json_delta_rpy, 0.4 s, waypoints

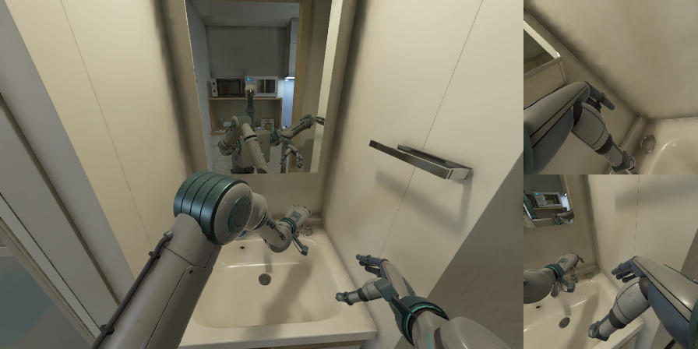R 462 -22 272, 29 64 -72, 95 -30 12, 93, tips 15 -10 122, 21 103 119, 4 105 123, -13 105 119, -28 101 98. L 721 146 173, 67 -2 -74, -72 22 -66, 54, tips 15 16 120, 21 -77 123, 5 -29 84, -8 -26 81, -16 -28 72. Camera 132 42 651, 81 42 -42, 46 -89 0

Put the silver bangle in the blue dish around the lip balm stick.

{"right": {"position": {"x": -0.1, "y": 0.2, "z": 0.0}, "rotation": {"roll": 0.0, "pitch": 0.0, "yaw": 0.1}}, "left": {"position": {"x": 84.1, "y": 8.9, "z": -138.5}, "rotation": {"roll": -7.2, "pitch": 1.8, "yaw": 14.6}, "thumb": {"thumb_x": 0.1, "thumb_y": -0.2, "thumb_z": 0.3}, "index": {"index_x": 0.1, "index_y": -0.1, "index_z": -0.3}, "middle": {"middle_x": 0.0, "middle_y": 0.1, "middle_z": 0.7}, "ring": {"ring_x": -0.1, "ring_y": 0.5, "ring_z": -2.7}, "little": {"little_x": 0.8, "little_y": -0.6, "little_z": 1.4}}}
